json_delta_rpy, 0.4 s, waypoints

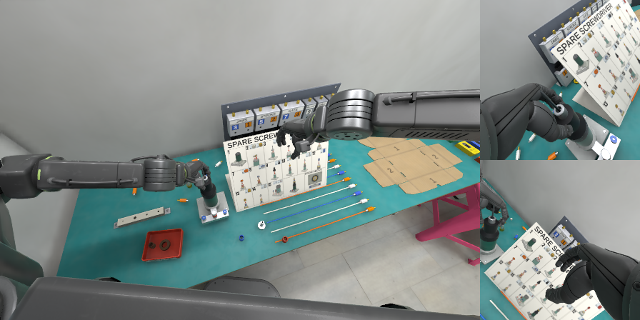R 461 -100 332, 0 0 -100, 86 50 0, 40, tips 12 13 105, 20 66 105, 5 65 105, -8 34 56, -18 33 50. L 422 146 192, -4 -23 -97, -100 3 3, 30, tips 13 -19 104, 21 -62 105, 5 -62 105, -9 -35 48, -18 -34 43. Base. Head 4 52. Camera 127 5 699, 61 5 -79, 8 -100 0

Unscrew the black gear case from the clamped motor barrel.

{"right": {"position": {"x": 1.3, "y": 1.3, "z": -0.4}, "rotation": {"roll": 0.0, "pitch": 0.1, "yaw": 0.0}, "grip": 0.49, "thumb": {"thumb_x": -0.1, "thumb_y": 0.1, "thumb_z": 0.2}, "index": {"index_x": 0.0, "index_y": 0.1, "index_z": 0.3}, "middle": {"middle_x": 0.0, "middle_y": 0.2, "middle_z": 0.0}, "ring": {"ring_x": 0.0, "ring_y": 0.0, "ring_z": -0.4}, "little": {"little_x": 0.2, "little_y": 0.1, "little_z": 0.0}}, "left": {"position": {"x": 0.9, "y": -5.6, "z": 2.0}, "rotation": {"roll": -1.8, "pitch": -0.7, "yaw": 28.0}, "grip": 0.19, "thumb": {"thumb_x": 1.7, "thumb_y": -11.6, "thumb_z": -2.3}, "index": {"index_x": -1.8, "index_y": 8.8, "index_z": -1.1}, "middle": {"middle_x": -0.6, "middle_y": 6.3, "middle_z": -1.1}, "ring": {"ring_x": -0.2, "ring_y": -0.2, "ring_z": -0.3}, "little": {"little_x": 0.4, "little_y": 0.0, "little_z": 0.0}}, "head": {"pan": 0.1, "tilt": 0.0}}
